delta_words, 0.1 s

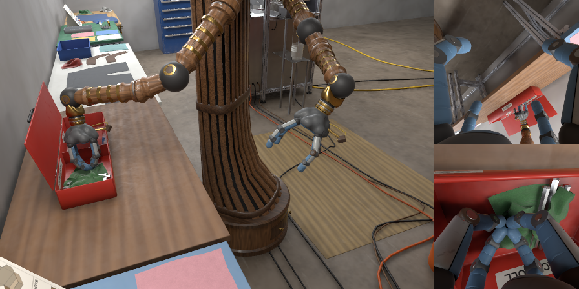R -547 726 1082, 9 96 -26, -43 -20 -88, 9, tips 0 -16 174, 12 0 173, 0 13 173, -11 -1 173. L 232 608 959, -57 81 -15, 28 2 -96, 160, tips 0 89 179, 90 0 179, 0 -90 179, -90 0 179. Base. Camera 1599, -2 51 86, 100 3 0

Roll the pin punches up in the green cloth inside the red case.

R left 1 down 1 away 2 close 4t500501500i498500499m500497499r501501499 L right 0 close 1t500500500i501500499m500501500r500500499 B500500500
